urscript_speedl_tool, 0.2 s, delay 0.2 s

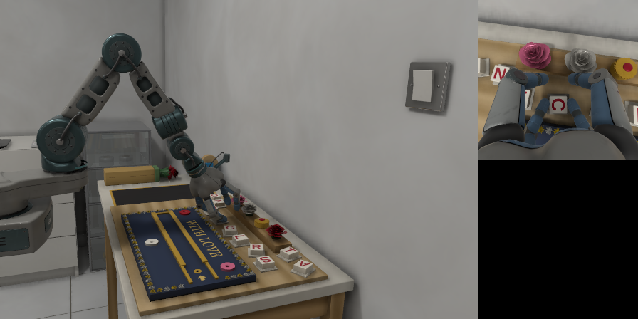R -30 433 1193, 50 82 29, -14 40 -90, 56, tips 0 -37 157, 37 0 158, 0 38 158, -38 0 158. Camera 484, 1 22 97, 100 -3 0

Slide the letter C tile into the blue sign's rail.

speedl(in_tool([-0.001, 0.003, 0.001, 0.00, 0.00, 0.00]), a=5)
rq_move(173)
set_thumb([0.000, -0.036, 0.014])
set_index([0.064, 0.000, 0.024])
set_middle([0.000, 0.063, 0.025])
set_ring([-0.068, 0.000, 0.025])
